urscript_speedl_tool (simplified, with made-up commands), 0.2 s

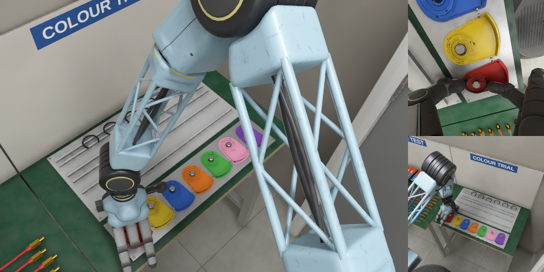R -140 949 389, -4 100 -3, 34 -1 -94, 43, tips 0 -33 154, 30 118 163, 0 33 155, -30 118 162. Camera 951, 5 81 58, 100 -6 0

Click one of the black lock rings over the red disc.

speedl(in_tool([-0.001, 0.000, -0.057, 0.00, 0.00, 0.00]), a=5)
rq_move(191)
set_thumb([0.000, 0.000, 0.000])
set_index([0.000, 0.000, 0.000])
set_middle([0.000, 0.000, 0.000])
set_ring([0.000, 0.000, 0.000])
